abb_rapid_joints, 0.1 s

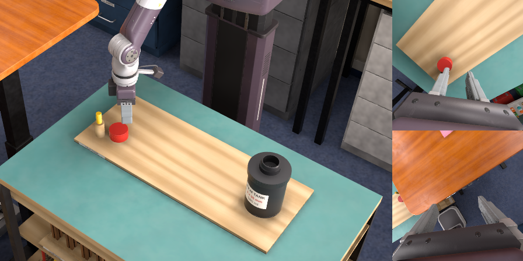R joints 71 1 25 122 46 28 92, 239 -463 1184, 38 -6 -92, -37 -92 -9, 94. L joints -17 64 12 68 0 36 -32, 531 43 965, 0 0 -100, 76 65 0, 40. Torso joints 893. Base. Camera 1538 908 2212, -60 -38 -70, -57 82 5
T_ROB_R: MoveAbsJ [70.5,1.0,25.0,122.3,46.0,28.2,92.0], vmax, fine, tool0;
T_ROB_R: g_MoveTo 94.0;
T_ROB_L: MoveAbsJ [-17.2,64.5,11.6,68.4,-0.2,35.5,-31.9], vmax, fine, tool0;
T_ROB_L: g_MoveTo 40.3;
Set_torso [893.2];
Set_base [0.0,0.0,0.0];

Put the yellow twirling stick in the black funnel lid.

T_ROB_R: MoveAbsJ [70.6,1.0,25.0,122.3,46.0,28.2,92.0], vmax, fine, tool0;
T_ROB_L: MoveAbsJ [-22.2,70.4,8.7,60.9,0.1,39.7,-19.6], vmax, fine, tool0;
